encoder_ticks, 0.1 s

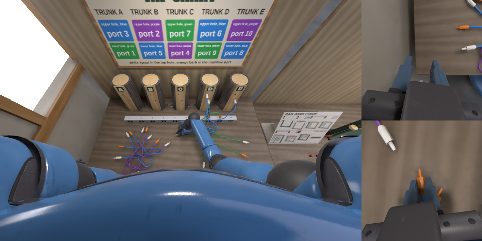R joints -19 10 72 29 -83 -92, 438 17 871, -14 46 -88, 96 29 0, 14. L joints 87 -6 130 30 -106 -90, 205 549 1092, 50 22 -84, -19 -92 -35, 35. Torso joints 831. Base. Head 0 62. Camera 95 0 1738, 47 0 -88, 0 -100 0
1837,2164,2871,2377,1108,1000,14,3040,1985,3527,2395,843,1019,35,831,0,0,2048,2048,2753

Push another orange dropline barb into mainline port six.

1835,2146,2952,2370,1065,1023,0,3041,1984,3527,2395,843,1019,35,831,0,0,2048,2048,2752
